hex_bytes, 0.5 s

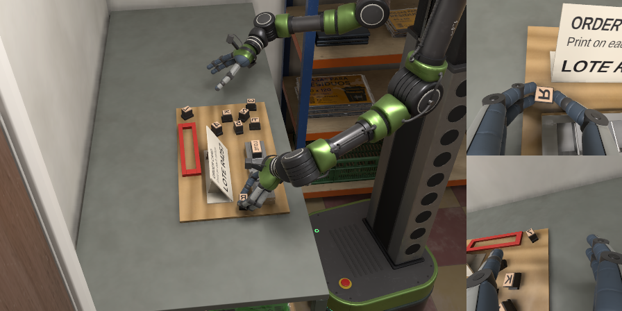R -76 1004 1476, -80 55 -24, -17 17 97, 126, tips 0 -75 146, 12 74 147, -12 74 147. L 12 1075 1004, -59 81 1, 0 -1 100, 23, tips 0 20 145, 12 -20 147, -12 -21 147. Base. Camera 1116, -1 68 74, 100 2 0

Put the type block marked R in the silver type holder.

80080080080080080000080080080080080080080080080087C81D7398568A778AF1280078A7CC80086D7DD8008617E1800800800
